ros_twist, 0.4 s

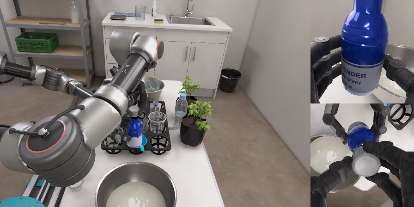R 567 -323 322, 12 5 -99, 95 28 13, 29, tips 0 -19 144, 23 10 144, 0 28 146, -23 9 144. L 574 -313 211, 36 -93 0, -93 -36 0, 48, tips 0 33 144, 23 -32 147, 0 -32 147, -23 -33 147. Base. Camera 281 -874 741, 48 70 -53, 85 -53 6

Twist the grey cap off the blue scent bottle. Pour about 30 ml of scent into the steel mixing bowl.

right_twist: {linear: {x: -0.013, y: -0.004, z: -0.027}, angular: {x: 0.13, y: -0.34, z: 0.00}}
right_gripper: {position: 0.015}
right_thumb: {thumb_x: 0.000, thumb_y: 0.000, thumb_z: 0.000}
right_index: {index_x: 0.000, index_y: 0.000, index_z: 0.000}
right_middle: {middle_x: 0.000, middle_y: 0.000, middle_z: 0.000}
right_ring: {ring_x: 0.000, ring_y: 0.000, ring_z: 0.000}
left_twist: {linear: {x: 0.000, y: 0.000, z: 0.000}, angular: {x: 0.00, y: 0.00, z: 0.00}}
left_gripper: {position: 0.033}
left_thumb: {thumb_x: 0.000, thumb_y: 0.000, thumb_z: 0.000}
left_index: {index_x: 0.000, index_y: 0.000, index_z: 0.000}
left_middle: {middle_x: 0.000, middle_y: 0.000, middle_z: 0.000}
left_ring: {ring_x: 0.000, ring_y: 0.000, ring_z: 0.000}
cmd_vel: {linear: {x: 0.000, y: 0.000}, angular: {z: 0.000}}
